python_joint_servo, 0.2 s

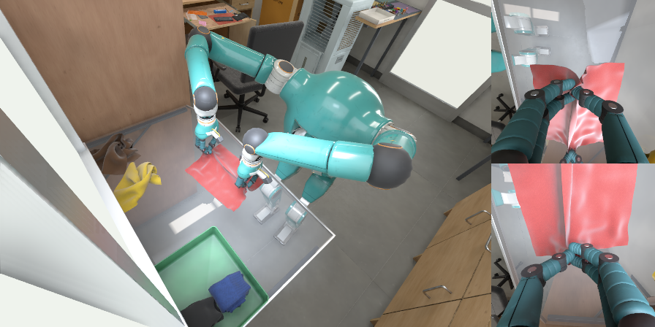R joints 120 84 -86 119 105 -84 60, 441 -240 897, -4 0 -100, 100 0 -4, 0, tips 0 -6 144, 12 2 146, -12 2 146. L joints 143 39 -105 99 -57 64 77, 438 -38 896, -7 -7 -100, 100 -1 -7, 0, tips 0 6 146, 12 -5 147, -12 -3 147. Torso joints 377. Base. Camera 814 227 1574, -50 -38 -78, -71 69 12
right.servo_j([2.090, 1.463, -1.493, 2.074, 1.831, -1.469, 1.051])
right.gripper.move(0.000)
right.move_thumb(0.000, -0.006, 0.144)
right.move_index(0.012, 0.002, 0.146)
right.move_middle(-0.012, 0.002, 0.146)
left.servo_j([2.499, 0.673, -1.835, 1.720, -1.003, 1.122, 1.339])
left.gripper.move(0.000)
left.move_thumb(0.000, 0.006, 0.146)
left.move_index(0.012, -0.005, 0.147)
left.move_middle(-0.012, -0.003, 0.147)
torso.move(0.377)
base.move(0.000, 0.000, 0.000)

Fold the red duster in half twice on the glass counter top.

right.servo_j([2.137, 1.476, -1.480, 2.087, 1.905, -1.524, 1.070])
right.move_thumb(0.000, 0.014, 0.132)
right.move_index(0.012, -0.015, 0.137)
right.move_middle(-0.012, -0.013, 0.137)
left.servo_j([2.525, 0.702, -1.804, 1.731, -0.946, 1.178, 1.321])
left.gripper.move(0.001)
left.move_thumb(0.000, -0.018, 0.131)
left.move_index(0.012, 0.014, 0.137)
left.move_middle(-0.012, 0.017, 0.137)
